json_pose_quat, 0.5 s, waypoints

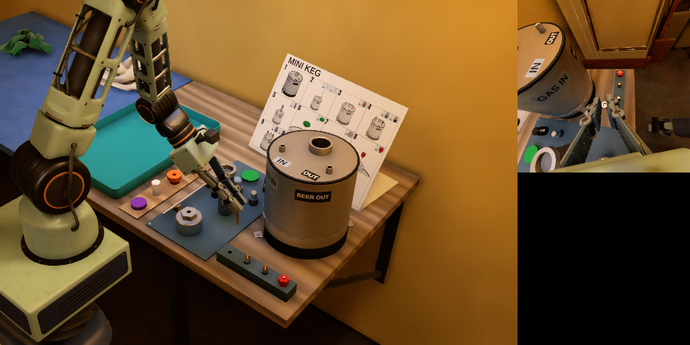R 397 -121 951, 22 -61 -76, -94 -33 -1, 12. Base. Camera -428 -765 1813, 65 46 -60, 60 -79 5
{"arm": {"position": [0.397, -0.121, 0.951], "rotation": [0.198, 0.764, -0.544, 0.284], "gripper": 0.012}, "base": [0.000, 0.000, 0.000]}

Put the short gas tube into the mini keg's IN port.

{"arm": {"position": [0.493, -0.127, 1.130], "rotation": [0.191, 0.779, -0.520, 0.293], "gripper": 0.000}}
